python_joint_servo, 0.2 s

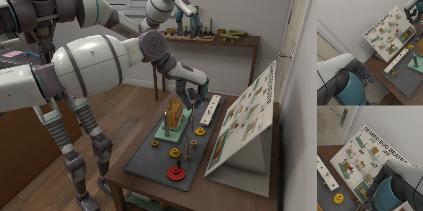R joints 97 25 -82 99 56 -60 38, 737 131 189, 5 4 -100, 75 65 6, 0, tips 22 45 153, 25 69 155, 8 54 83. L joints 3 51 52 134 69 -100 11, 420 529 290, 0 0 -100, -100 0 0, 52, tips 21 -22 153, 33 -94 154, 9 -94 154. Torso joints 504. Base. Camera 1102 -402 605, -59 60 -54, 74 67 -6
right.servo_j([1.693, 0.435, -1.435, 1.726, 0.969, -1.049, 0.655])
right.gripper.move(0.000)
right.move_thumb(0.022, 0.045, 0.153)
right.move_index(0.025, 0.069, 0.155)
right.move_middle(0.008, 0.054, 0.083)
left.servo_j([0.060, 0.894, 0.906, 2.342, 1.199, -1.742, 0.194])
left.gripper.move(0.052)
left.move_thumb(0.021, -0.022, 0.153)
left.move_index(0.033, -0.094, 0.154)
left.move_middle(0.009, -0.094, 0.154)
torso.move(0.504)
base.move(0.000, 0.000, 0.000)

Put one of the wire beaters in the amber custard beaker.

right.servo_j([1.742, 0.423, -1.417, 1.802, 0.986, -1.127, 0.723])
right.move_thumb(0.022, 0.049, 0.152)
right.move_index(0.026, 0.064, 0.154)
left.servo_j([0.062, 0.895, 0.908, 2.342, 1.202, -1.743, 0.195])
left.move_thumb(0.022, -0.021, 0.153)
left.move_index(0.033, -0.094, 0.155)
torso.move(0.503)
